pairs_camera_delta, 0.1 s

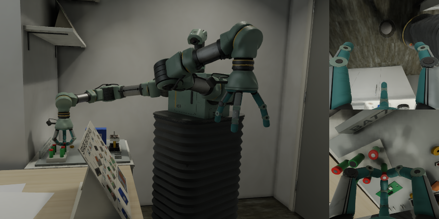R -533 191 1460, -3 99 14, 66 -8 75, 13, tips 0 -14 131, 13 7 131, -13 8 132. L 215 38 792, -3 99 13, -60 -12 79, 142, tips 0 82 147, 71 -41 147, -71 -41 147. Base. Camera 470, 3 -99 -13

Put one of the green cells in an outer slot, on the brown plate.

R: position x=+2 y=-23 z=-2 rotation rx=-0.1 ry=+0.0 rz=+0.1 grip=-13 thumb thumb_x=+0 thumb_y=+9 thumb_z=-5 index index_x=-13 index_y=-7 index_z=-9 middle middle_x=+13 middle_y=-7 middle_z=-9 | L: position x=+0 y=+0 z=+0 rotation rx=-0.1 ry=+0.0 rz=+0.1 | base forward=+0 left=+0 turn_left=+0.0
